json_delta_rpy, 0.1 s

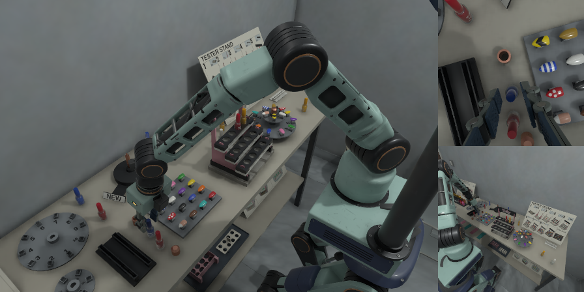R 459 384 69, 24 0 -97, 0 -100 0, 33. Base. Camera -21 687 796, 46 -60 -65, -79 -61 0

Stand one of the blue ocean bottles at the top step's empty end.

{}
